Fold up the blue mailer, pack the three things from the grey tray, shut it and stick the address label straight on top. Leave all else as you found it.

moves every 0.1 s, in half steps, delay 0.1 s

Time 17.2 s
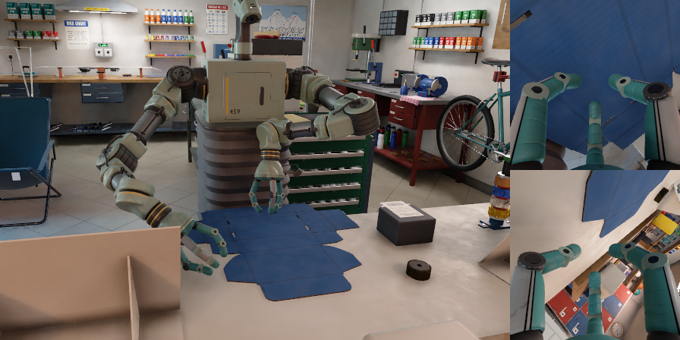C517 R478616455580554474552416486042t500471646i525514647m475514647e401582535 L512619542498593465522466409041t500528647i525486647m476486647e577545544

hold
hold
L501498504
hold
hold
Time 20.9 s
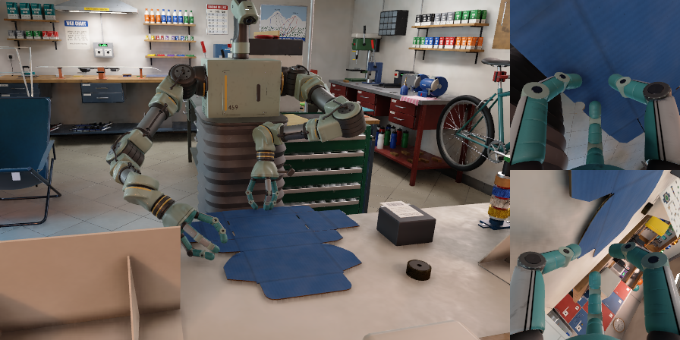C517 R477618477581552474549415484042t500471646i525514647m475514647e400584557 L509628566498594465523466409040t500528647i524487646m476486647e574553568

R590496447464488472500
R597496443462488470500 L502494501498498500500
R578496458470490477500 L505456495497496503500i500499501
L510418483491492504500
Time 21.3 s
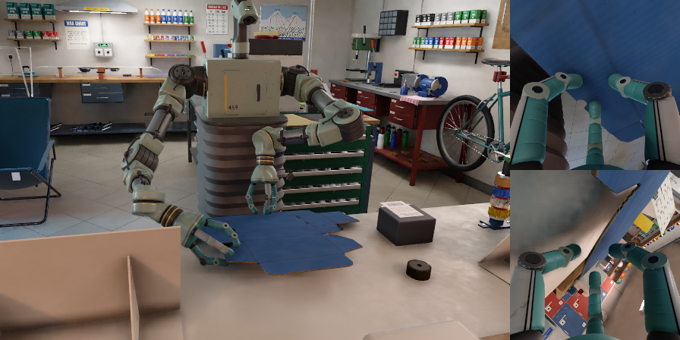C517 R488618470588538472539408500042t500471646i525514647m475514647e414587554 L509630566498593464523466409040t500528647i524487646m476486647e574556568

R521496495490498494500 L525412453479480507500i501499501
L541432422466468513500
L553462398456458515500e559504529
L558480385453452518500i500500499e556530536
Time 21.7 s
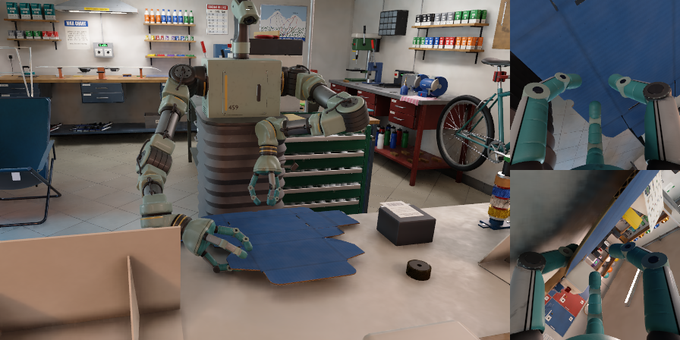C517 R494618467591530472534406508042t500471646i525514647m475514647e423587552 L512620560499590457531459414040t500528647i524486647m476486647e577547567

L556500393457456517500
R501490504496498501500 L548516410462462513500
R500464516479490507500 L533534440473476509500
R497436530460478514500 L517544469
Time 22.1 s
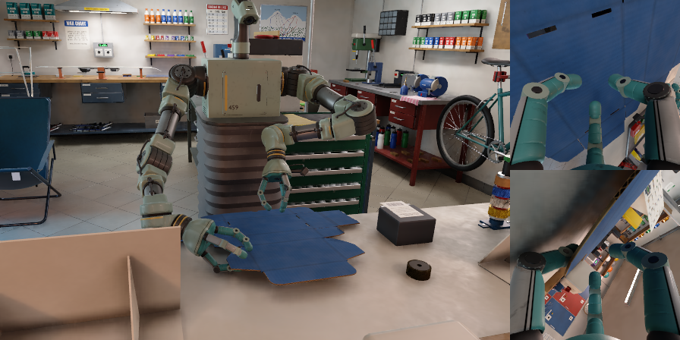C517 R494618467591530472534406508042t500471646i525514647m475514647e423587552 L520618543504578438553446435040t500528647i524486646m476486647e585552572

R493418545445470518500 L508536490492494502500
R491412554437462520500
R490414558435460520500t500501500
R488420561433458519500 Li504496503
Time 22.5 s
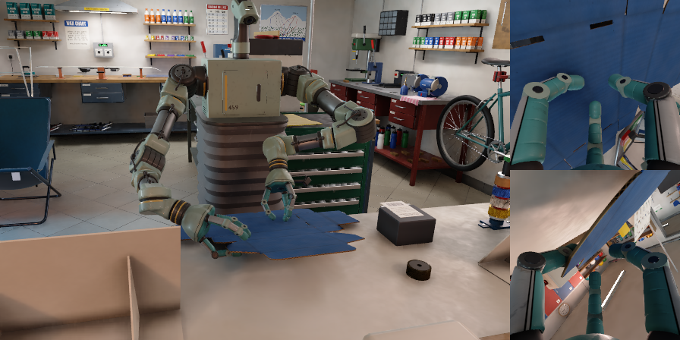C517 R493608472592531476538414534043t500470647i525514647m475514647e416588553 L522623538506574433558443442038t500528647i521489644m476486647e585558575

R487428565432458517500 Li505495504
R482436570432458515500t500502500 Li506493505
R478442578433456514500 Li508492505
R475446584433456512500t500503499 Li509491506
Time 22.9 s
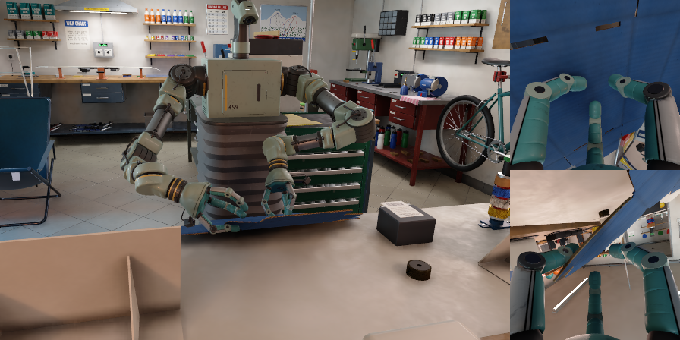C517 R491597482593533485534437569043t500469647i525514647m475514647e409587555 L523623539506574433558443442036t500528647i519491643m476486647e585558575

R473452589434454510500t500504499 Li511490506
R472456594434454508500 Li512489507
R467464599435452506500t500505499 Li513487507
R464474606435452504500 Li514487507
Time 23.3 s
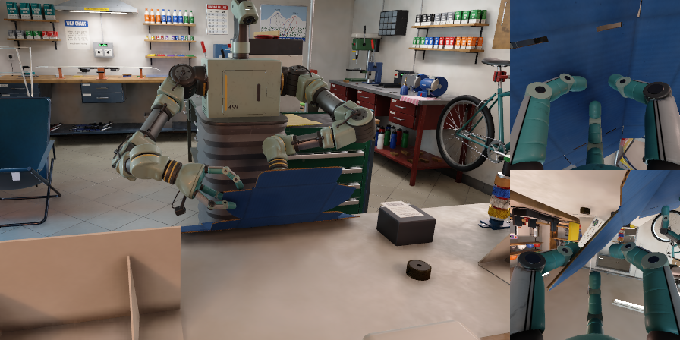C517 R487589495594535494518467593043t500469647i525514647m475514647e402587559 L523623539506574433558443442036t500528647i519491644m476486647e585558575

R463484610436450501500t500505498 Li514486506
R462494614436450499500 Li515486506
R460506615437448497500 L501510498i515485506
R460518615437448495500 Li516485506
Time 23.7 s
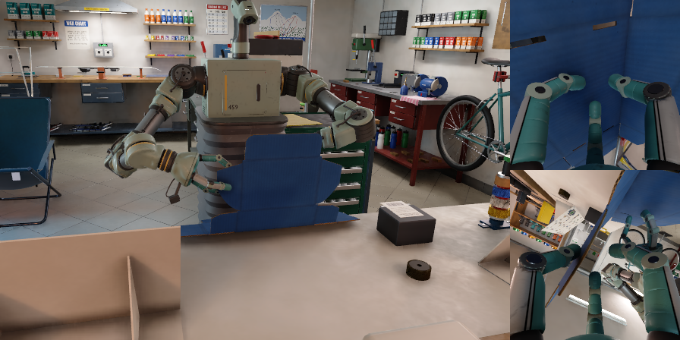C517 R481586511593536506493501600042t500472646i525514647m475514647e394589565 L522623539506574433558443442037t500528647i521489645m476486647e585558575

R460532613436448493500 Li516485505
R463540608438450493500 Li516486504
R470538588449460492500 Li515487503
R481528558466474494500 Li515487502
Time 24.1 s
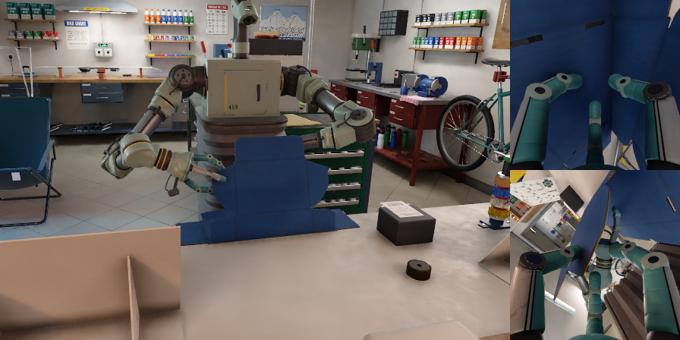C517 R475591528591538518469534589041t500472646i525514647m475514647e388593575 L522623538506574433558442442040t500528647i523486648m476486647e585558575

R501500504498500500500t500501500
R521472454530522505500 Li515487502
R536456413554540509500t500501500
R543454391564548509500
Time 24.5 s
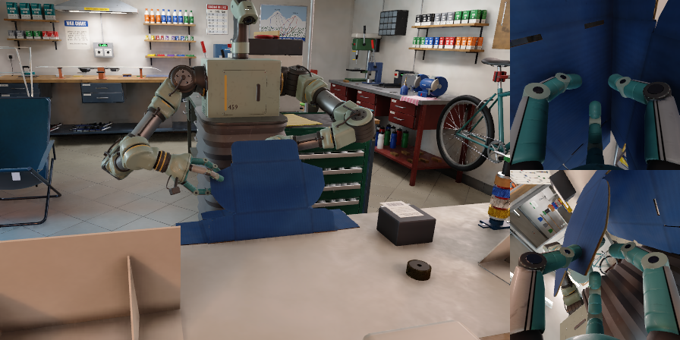C517 R473593533590538520464542583041t500473646i525514647m475514647e387595578 L522623538506573432558442443040t500528647i524486647m476486647e585558575

R545464384568552508500t500499500
R546476379569554506500
R545490380570554501500
R538504379570554499500 Li515488502
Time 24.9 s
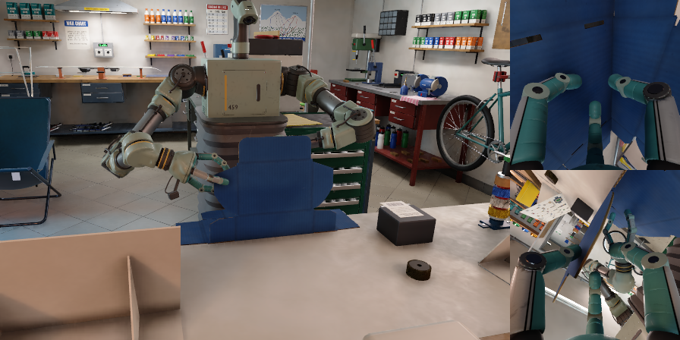C517 R479587515592537510486509599042t500472646i525514647m475514647e392589567 L522623538506574433558442443040t500528647i524486647m476486647e585558575

R524516381571554497500
R502524384569552497500 L503506505504502499500
R453526392561546495500t500500501 L504496499518510498500i515488503
R410530409549538498500 L506484492536518495500
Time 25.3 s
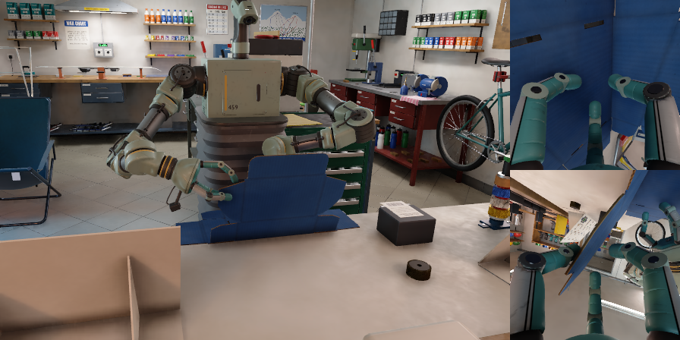C517 R484589496594535498512472595042t500471646i525514647m475514647e399586559 L522623538506574433558442442040t500528647i524485646m476486647e585558575

R401546457538538505500 L510484483556528494500
R416566510531540517500 L511490477568534493500i513492503
R441586554527542526500 L508496473575538494500i509495502
R454594573526544531500t500500499 L505500472575538494500i506498501
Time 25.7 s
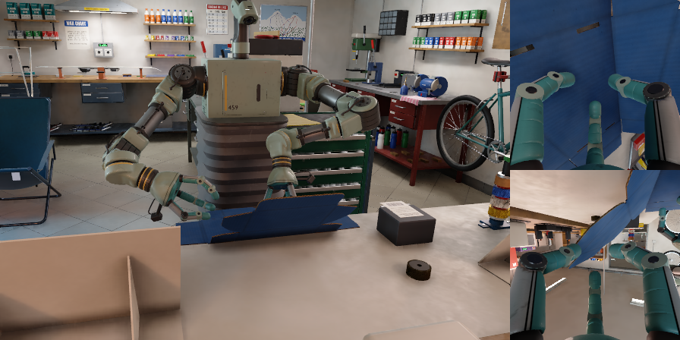C517 R471596486592538487532451581042t500471647i525514647m475514647e394584560 L524622536503587451549456425047t500528647i531479648m476486647e587546572

R460596580527544533500 L505506470573536494500i502501501
R463592577524542531500 L503514470567534496500i495505499
R473566558518530522500 L499524480549526498500i490508498
L498530490529516501500i490507497
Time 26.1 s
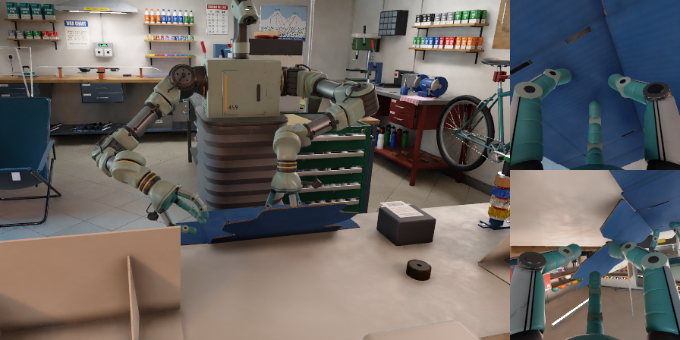C517 R464611496579555474557448564042t500471646i525514647m475514647e381586572 L525624532501599487531488406049t500528647i535478649m476486647e582537569

L498526500i493505498
hold
R503500503 Li495503500
Lt500497499i496503499m504501499
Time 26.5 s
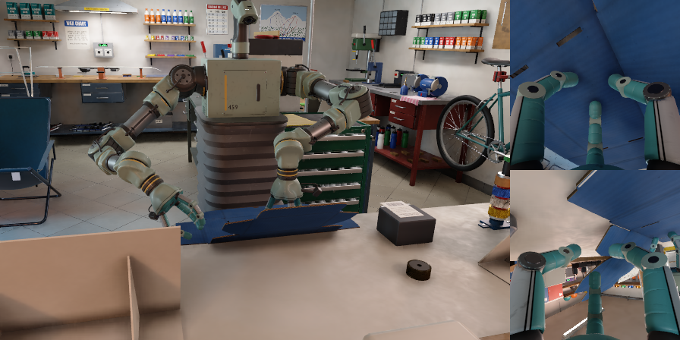C517 R461616501574561471564449557042t500471646i525514647m475514647e378586576 L524627531500600500525500403043t500528647i528484647m476487646e578539567

Lt500493498i491505497m509504497
Lt500489496i486508495m513507495
Lt500489496i485509495m513507495
L500510510t500494499i493505498m506503498
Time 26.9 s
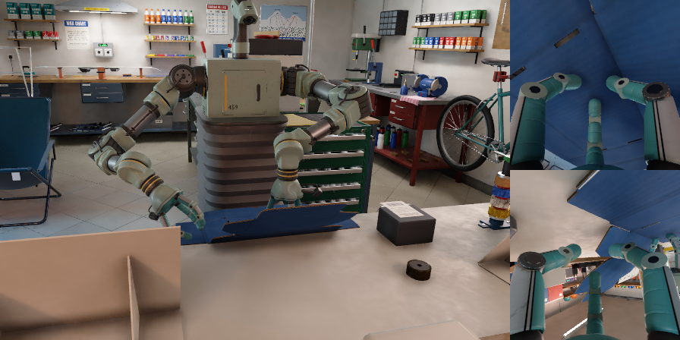C517 R461616500574561471564449557042t500471646i525514647m475514647e378586576 L524627530500600500525499403030t500524645i521487644m483490644e578539567

R513502503500500502500 Lt500510504i508496504m489494504
R552522495505500503500 Lt500514505
R591534494509500504500 Lt500515506m489494504
R609524506507502504500 Lt500514505i508495503m492495503
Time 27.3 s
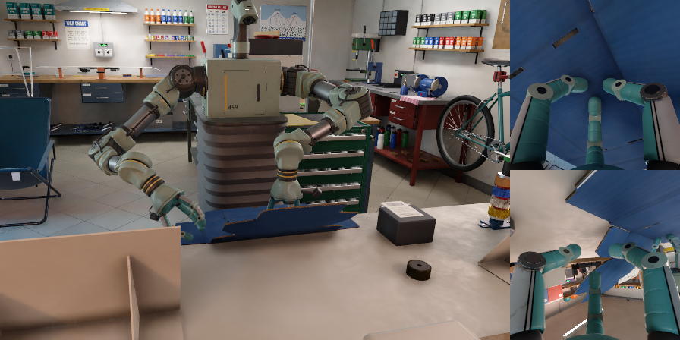C517 R463617500574561471565449557042t500471646i525514647m475514647e380586575 L524627531500600499525499403026t500522644i518490644m483490644e578539567

R597498527500506508500 Lt500513504i507495503m493495503
R571466555491510513500 Lt500513504i507495503m493496503
R553444571485514516500e506510507 Lt500513504m492496503
R552436578488516519500e519510495 Lt500513504i508496503
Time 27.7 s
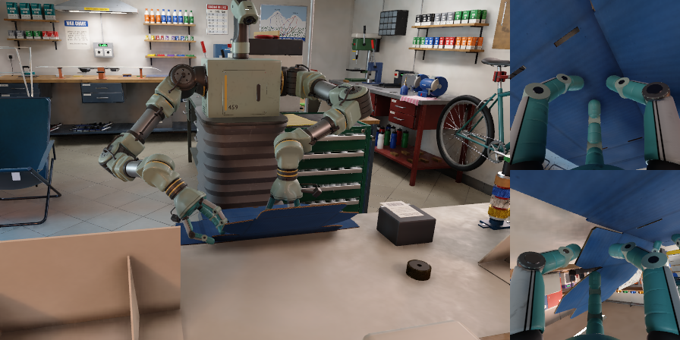C517 R478619503571564471568450554042t500471646i525514647m475514647e388590571 L524627531500600500525500403034t500526646i521487645m479487645e578539567

R567440570495516520500t500501500 Lm492497502
R587454551505514519500 Li507496502m493497502
R602472528513512519500 Lm493497502
R611494506521510518500t500502500 Lm494497502
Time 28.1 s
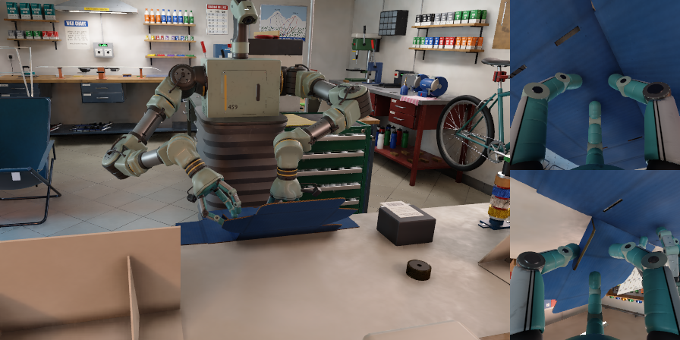C517 R486611513561570463576460551043t500470647i525514647m475514647e393592569 L524627531500600499525499403040t500528647i524486646m476486646e578539567

R608514488525508517500 Li506497502
R597534474525506517500
R577542471522504515500t500502500 Lt500510502
R552536477517502512500 Lm495498502
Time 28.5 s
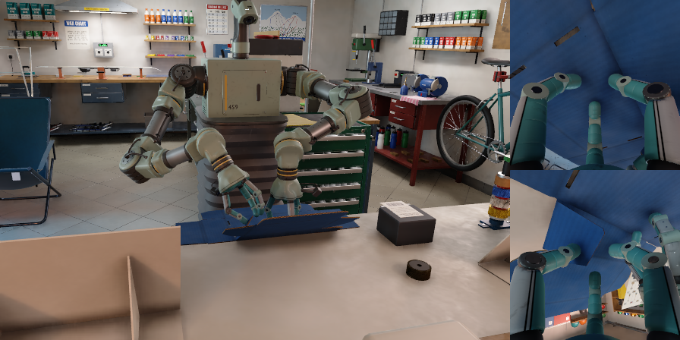C517 R502612513553579468582462543042t500471647i525514647m475514647e411591558 L524627531500600499525500403041t500528647i524485647m475485647e578539567

R518514487512502505500
R468472504505498497500e474488496
R424434517502496491500e422474503 Lt500508502i506498502
R395402526e391456502 Lt500507502
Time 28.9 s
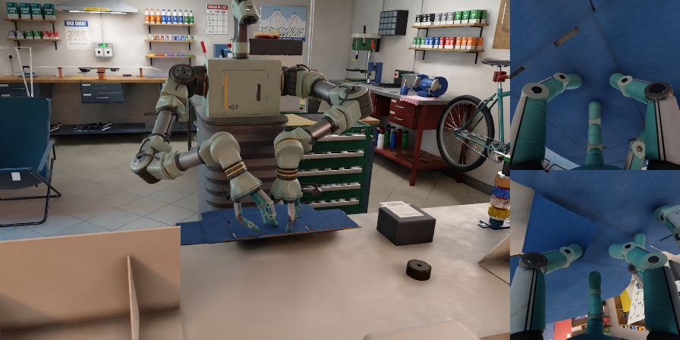C517 R507616511549583474584462539041t500472647i525514647m475514647e418589554 L524627531499600499525500403042t500530647i524485647m475485647e578539567

R391396535499490496500
R415418548494472508500t500499500 Lt500506501m496499502
R443450559490454519500
R471482567486438528500 Lt500505501i505499502
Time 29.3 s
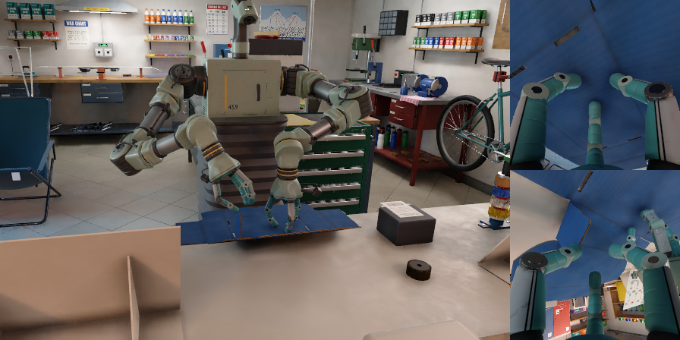C517 R492602515553582476581460543041t500472647i525514647m475514647e402582554 L524627531500600499525500403043t500531647i525485647m475485647e578539567

R486502569485432531500 Lt500503501
R497514571483428533500 Lt500502501
R497520571483428533500e518488483 Lt500501501
R499522570484426535500
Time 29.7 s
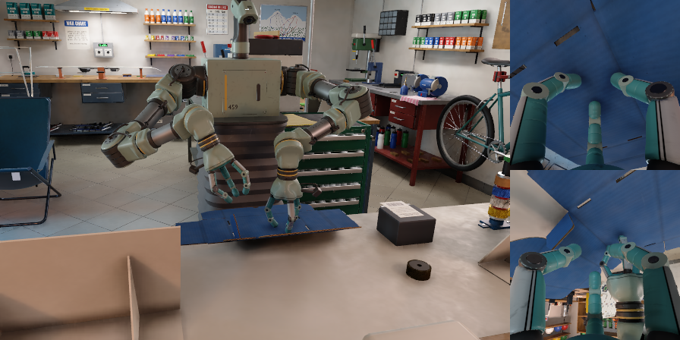C517 R487601525546587486567476570042t500471647i525514647m475514647e398576552 L524627531499600500525500403043t500532647i525485647m475485647e578539567

R499522572484426535500 Lt500500501
R504522573482428535500
R509526580478430536500 Lt500499500m496500501
R521534594472434536500 Lt500499500i504500502
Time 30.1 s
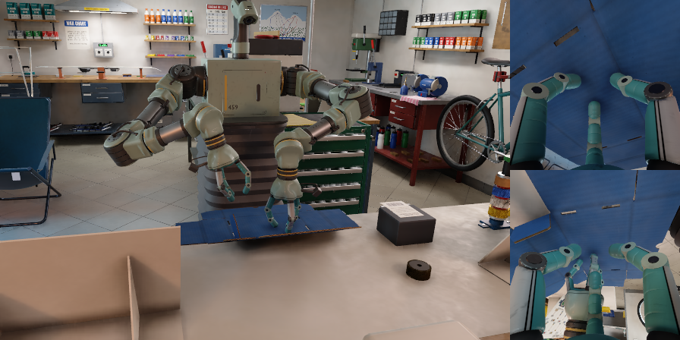C517 R487604536534594493538493592042t500471647i525514647m475514647e402574549 L524627530499600500525500403043t500531648i525485647m476485647e578539567

R536544611465438535500e596506472 Lt500498500m496501501
R552552627457446535500e635512471 Li504501501
R564558641450452533500
R573560647446456530500 Lt500497499m496502501
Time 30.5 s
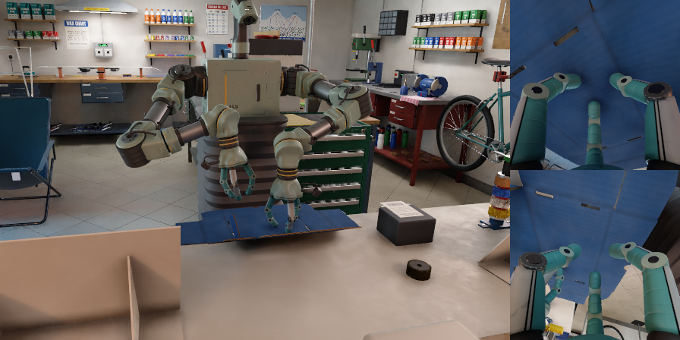C517 R490611551519597486505513599042t500471647i525514647m475514647e414574545 L524627530500600500525500403043t500530648i525485647m475485647e578539567

R568554634449462525500 Li504502501
R548538595463472517500 Lt500496499
hold
R505508519491494504500
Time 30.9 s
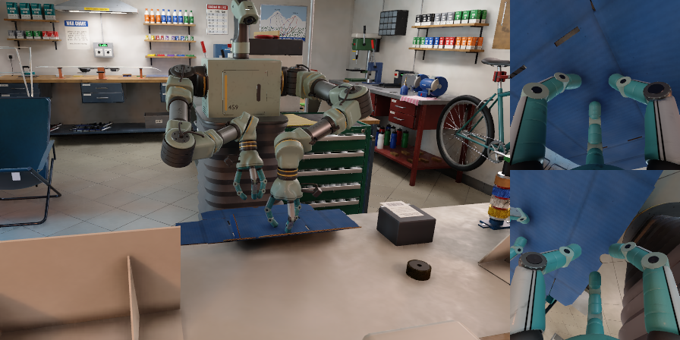C517 R500619571511592464480538590042t500471647i525514647m475514647e447571542 L524627531499600500525500403041t500528647i524486646m475486647e578539567

Lm498501501
R497500503
hold
Lm498502501
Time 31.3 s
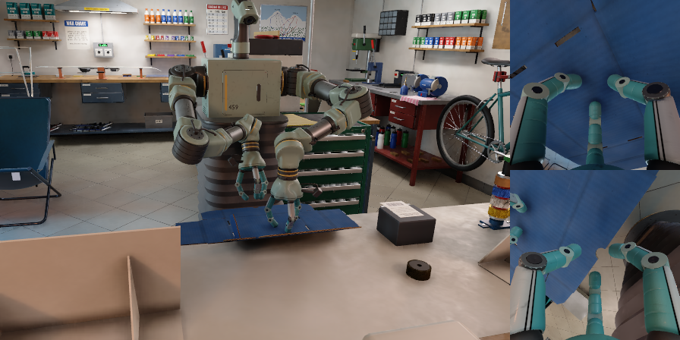C517 R501621573510591460477541588042t500471647i525514647m475514647e453569542 L524627531499600500525500403040t500527647i524486646m475486647e578539567

R500504502t500495500i504503500m496503500
R498520500t500491500i508505500m492505500 Lm499502501
R498540499m493504500e474536513 Li505501502
R497554497e470540513 Lt500500499
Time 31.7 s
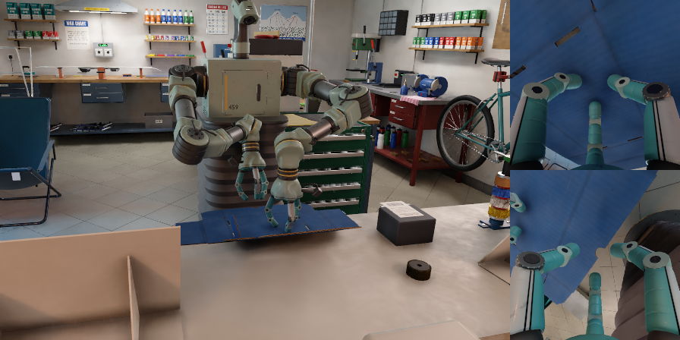C517 R501621574510591460477541588050t500467647i528516647m472517647e453570542 L524627531499600500525500403040t500527647i524486646m475486647e578539567

R499556496e472532511
R502540491502500500500 Lt500501500i505501502
R504522484 Lm499501501
R506506474
